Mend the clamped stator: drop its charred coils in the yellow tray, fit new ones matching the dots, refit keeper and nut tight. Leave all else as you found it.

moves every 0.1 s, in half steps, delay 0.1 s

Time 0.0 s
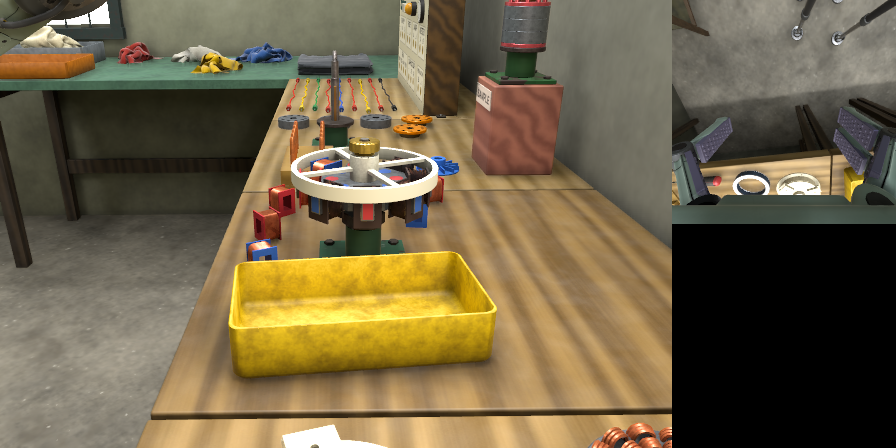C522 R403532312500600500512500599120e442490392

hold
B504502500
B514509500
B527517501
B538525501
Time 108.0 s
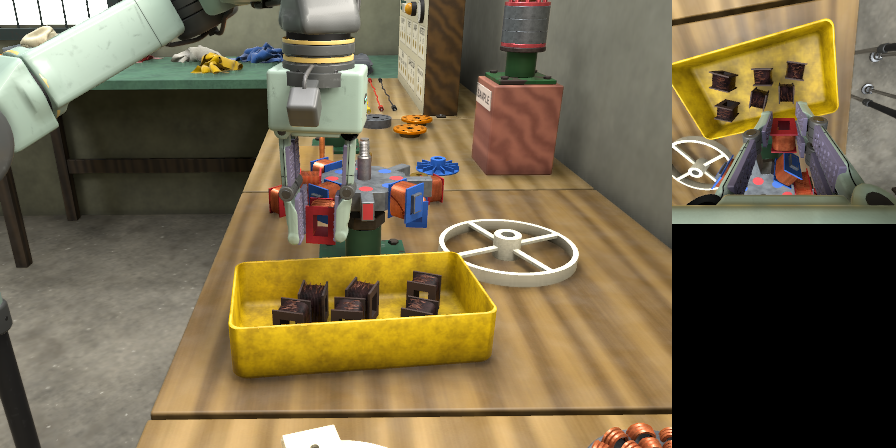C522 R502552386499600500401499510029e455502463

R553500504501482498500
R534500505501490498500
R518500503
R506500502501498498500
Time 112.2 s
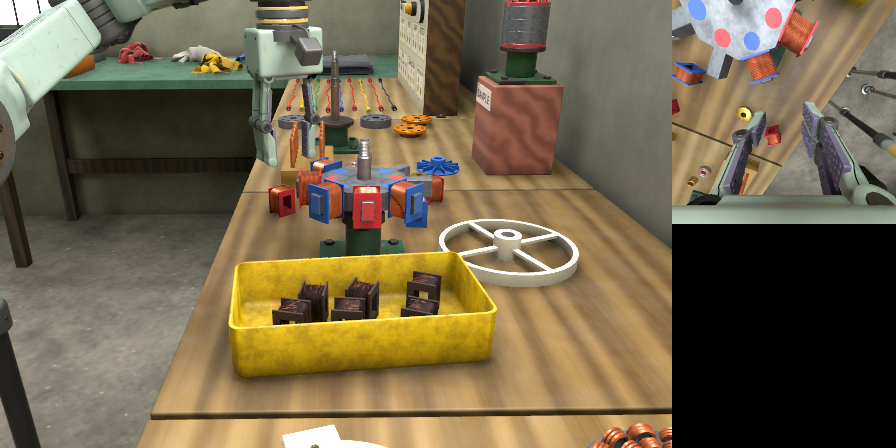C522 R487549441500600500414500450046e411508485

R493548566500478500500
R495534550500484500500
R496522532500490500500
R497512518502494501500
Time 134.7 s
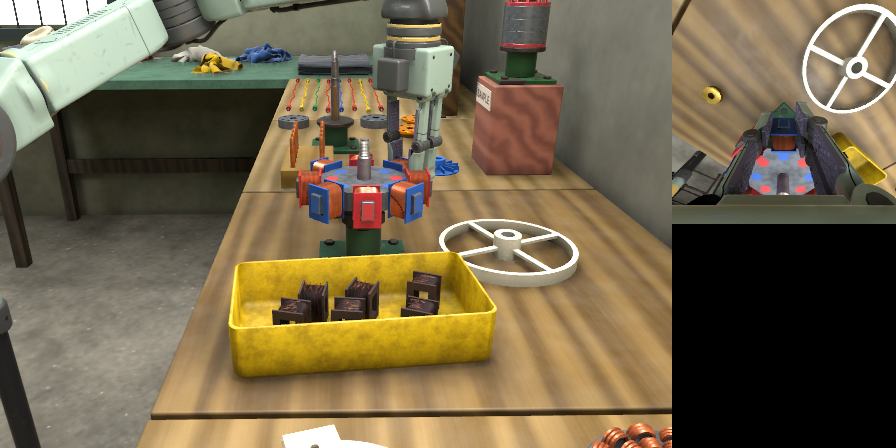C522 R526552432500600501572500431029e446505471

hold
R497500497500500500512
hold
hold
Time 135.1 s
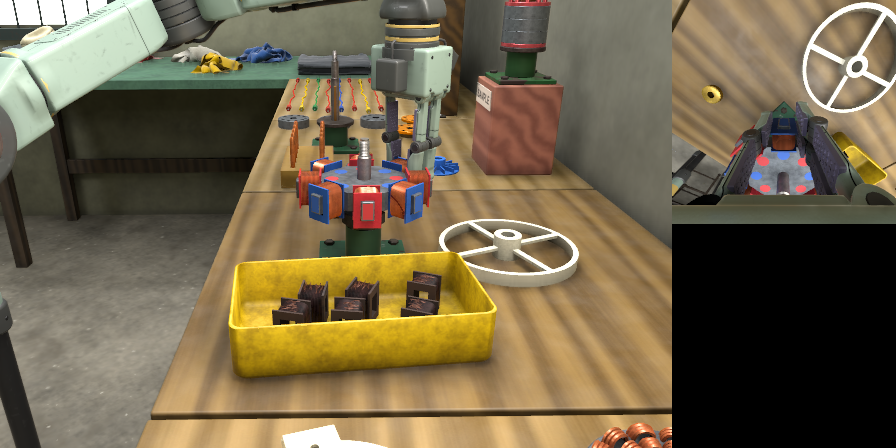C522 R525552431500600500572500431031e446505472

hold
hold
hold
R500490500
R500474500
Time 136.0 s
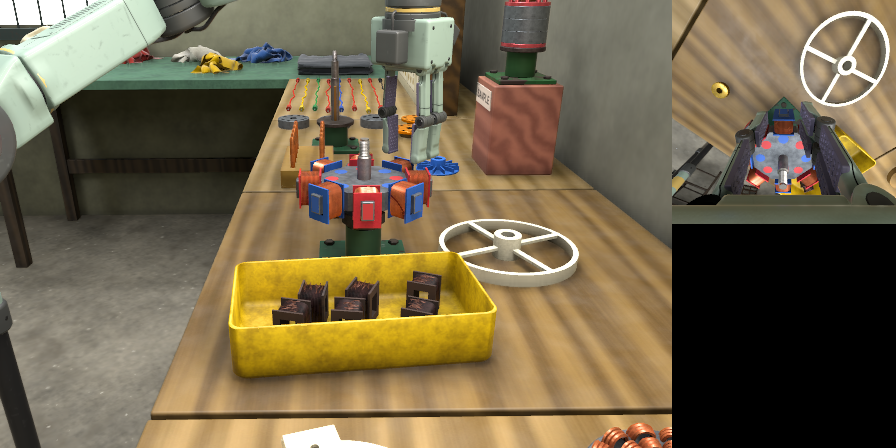C522 R525543431500600500572500431041e446501470

R549512486
R569536481
R583554477
R587566476500500500500
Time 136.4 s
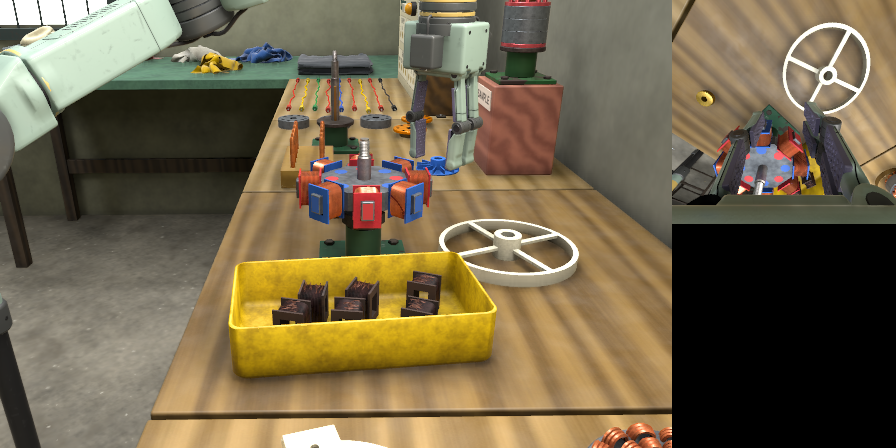C522 R537547428500600500572500431050e454502464

R583566477
R574560480
R556546486
R537532491
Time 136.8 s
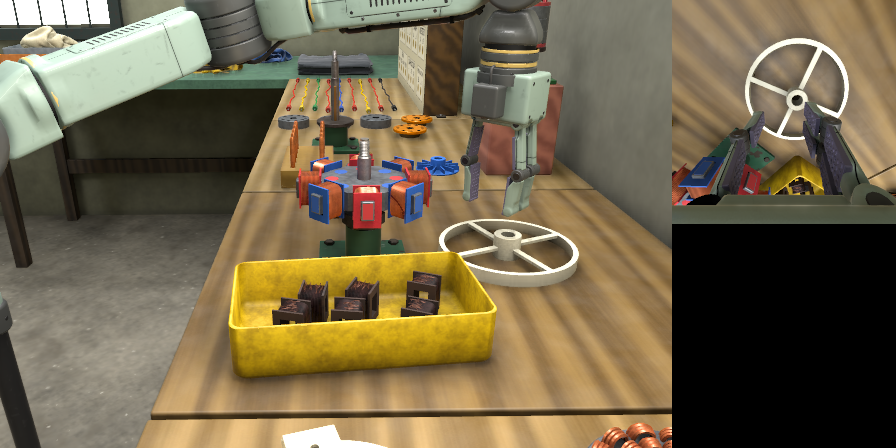C522 R553560423499600500572501431050e468510454

R522518496
hold
hold
hold
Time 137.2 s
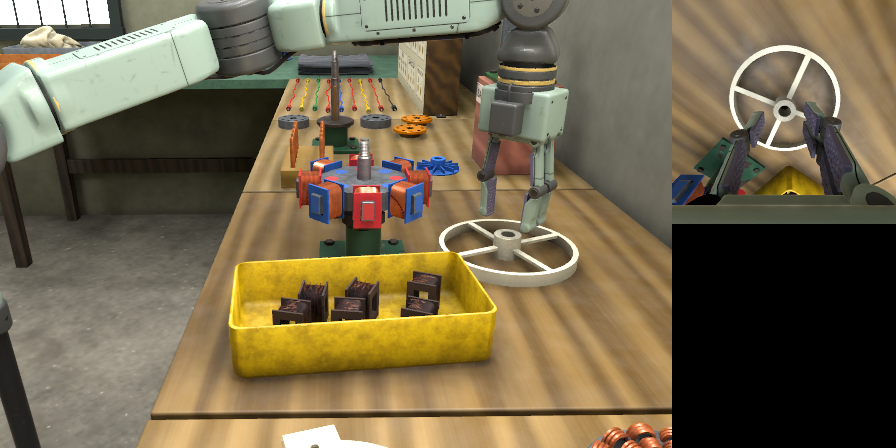C522 R557563423499600500572500431050e472513450

hold
hold
R500510500
R502520501
R502528501
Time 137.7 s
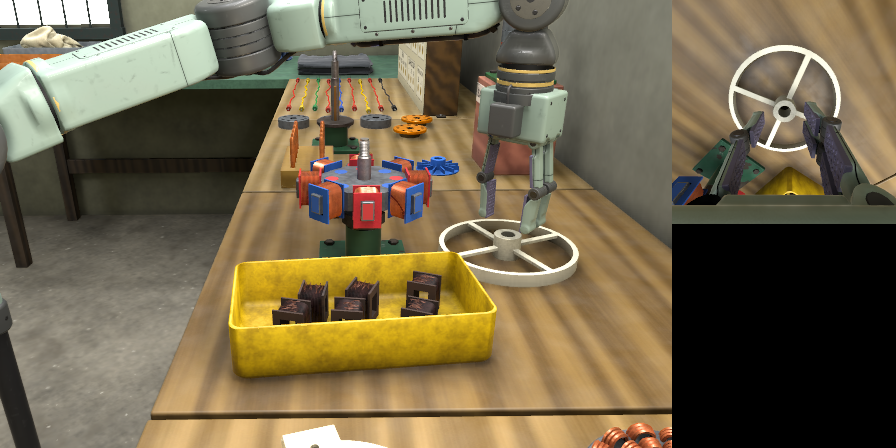C522 R557564423500600500572500431050e472513450

R502530501
R500524500
R500516500
R500508500
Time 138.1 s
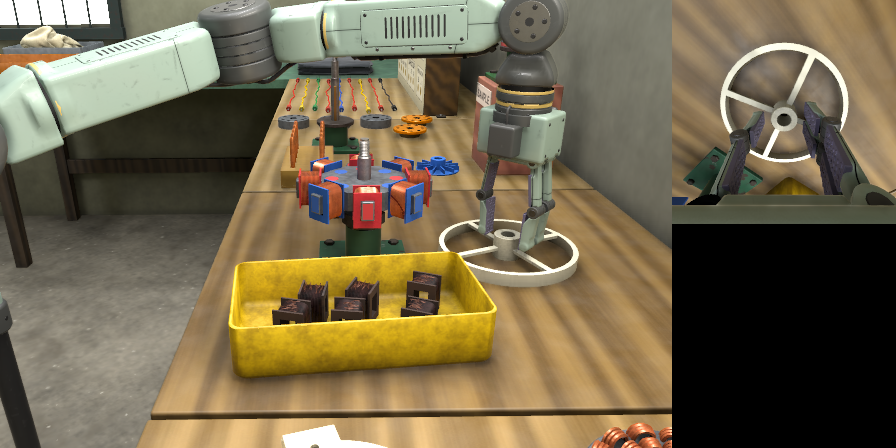C522 R557570423500600500573500431050e472516451

hold
hold
R500500500500500500472
hold
hold
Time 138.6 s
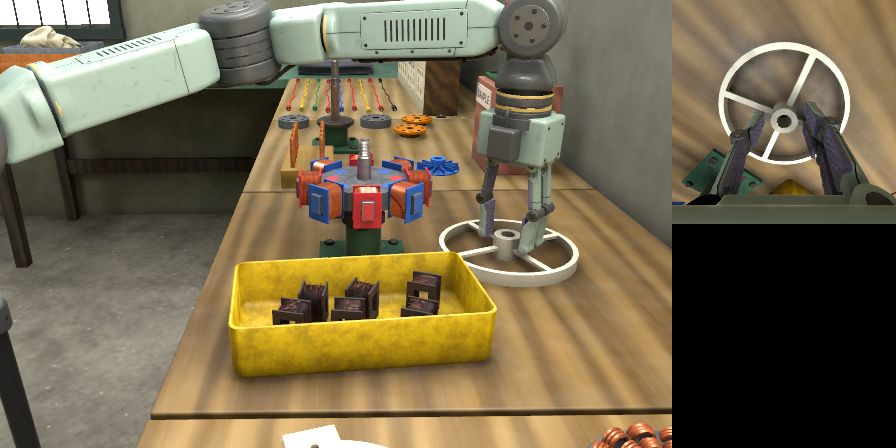C522 R557570423500600500573500431048e472516451

hold
hold
hold
hold
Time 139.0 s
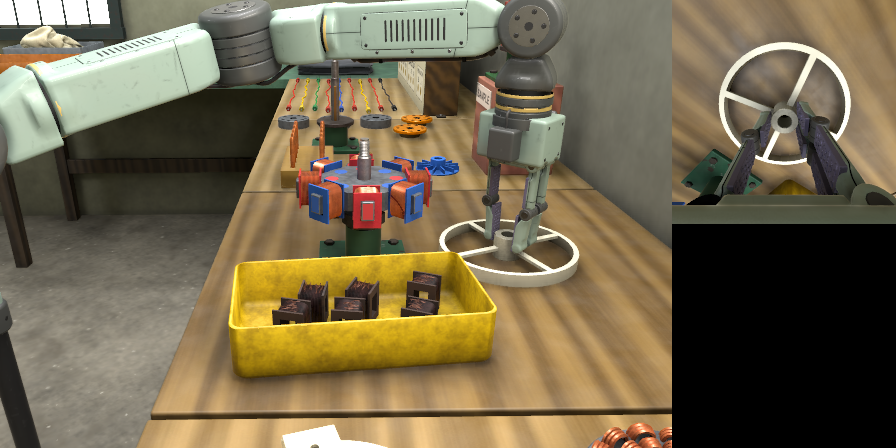C522 R557570423500600500573500431032e472516451

hold
hold
hold
R500484500
R500466500
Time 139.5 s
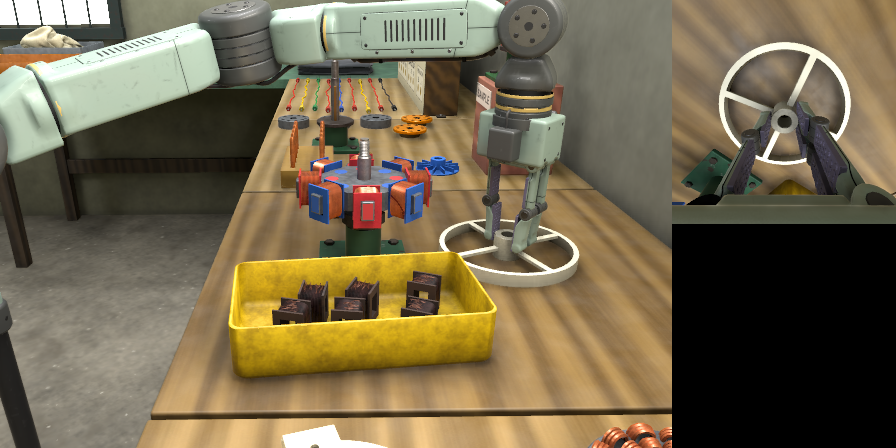C522 R557570423500600500573500431032e472516451

R500438500
R500416500
R498400499
R495396497
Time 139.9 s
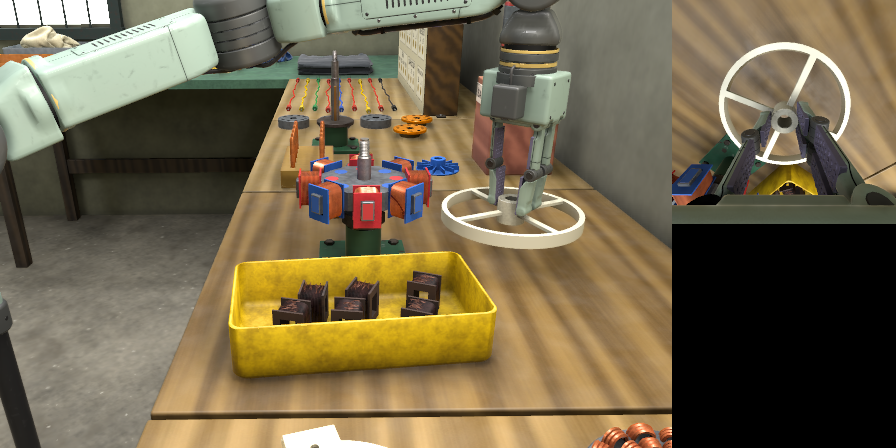C522 R557556423500600500573500431032e472511449

R484396498
R470404496
R446418494
R420438491e448468546
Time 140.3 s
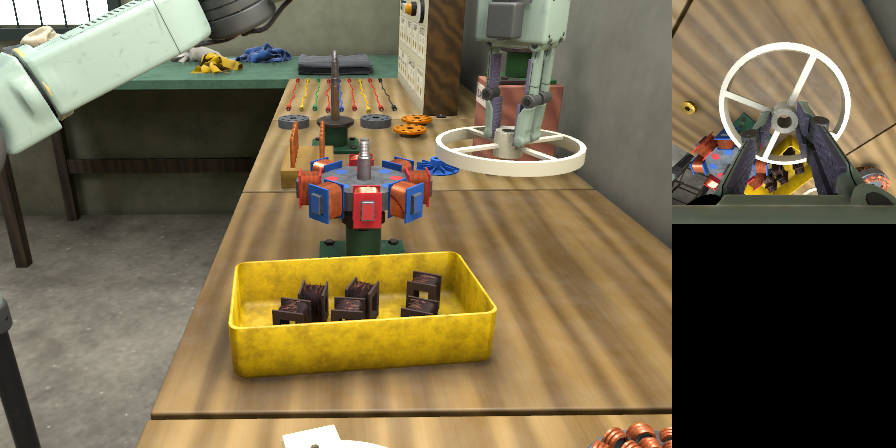C522 R553535422500600500572500431032e470500445

R403466491
R397490489
R394500486
R396502487
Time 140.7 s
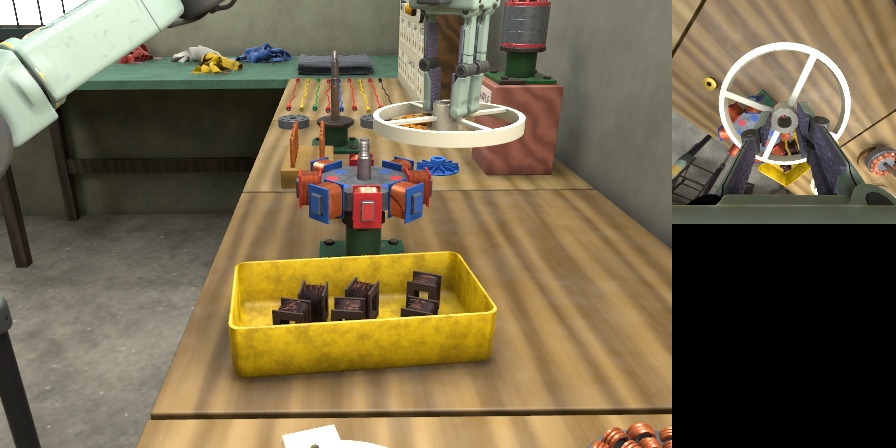C522 R532528420501600501572500431032e457495457

R410502488
R423502492
R446500494
R466500495
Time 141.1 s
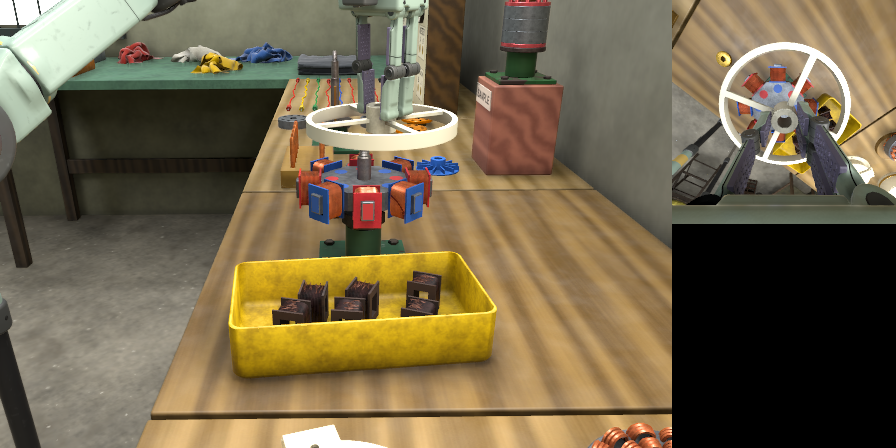C522 R514528417501600501572500431032e444493466

R484502498
hold
R500500500
hold
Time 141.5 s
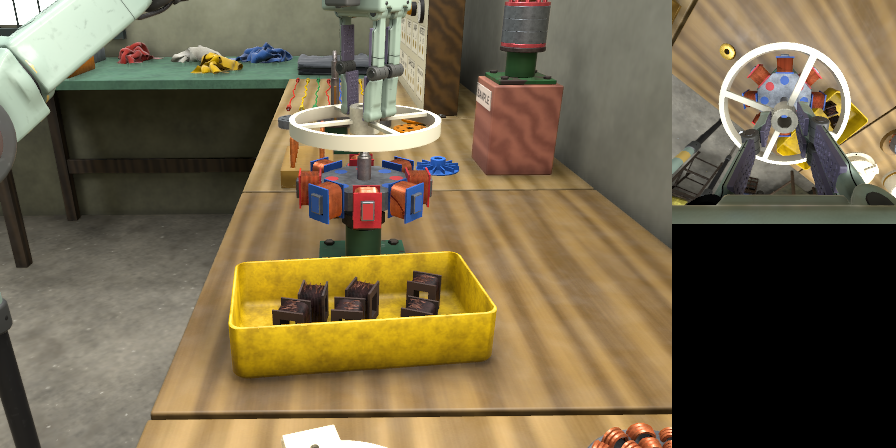C522 R511528417500600500572500431032e441492468

R500502500
R500512500
R500522500
R500528500
R500528500
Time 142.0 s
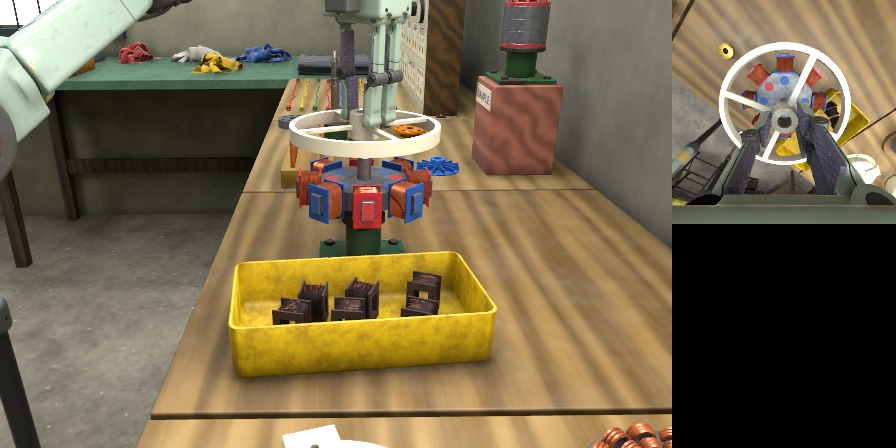C522 R511531417500600500572500431031e441493468

R499528502
R500530500
R500530500
R500526500
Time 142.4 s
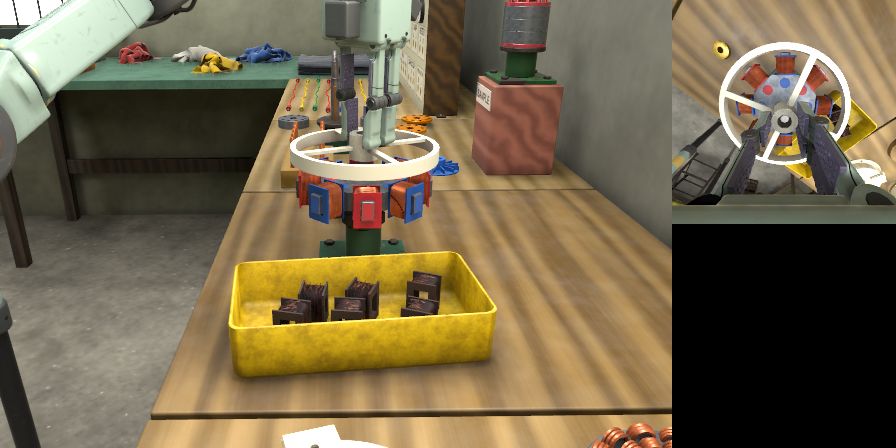C522 R511537417500600500573500431032e441496470

R500522500
R500518500
R500512500
R500504500
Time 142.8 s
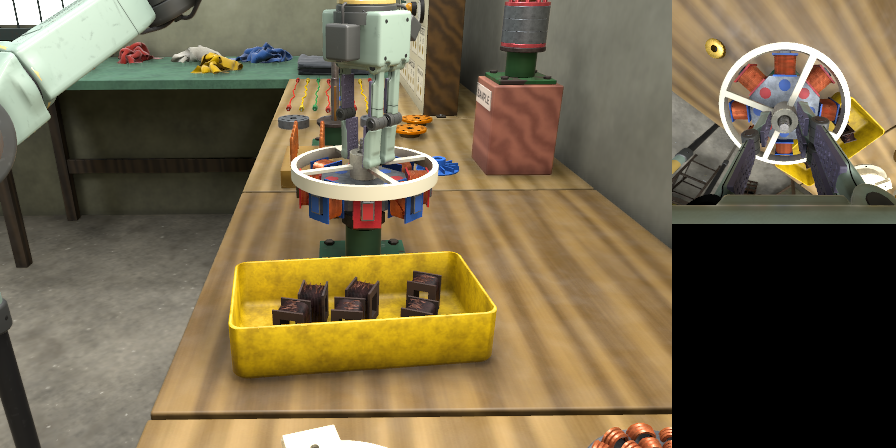C522 R511542417500600500572500431032e441498471

hold
hold
R500502500500500500514
hold
hold
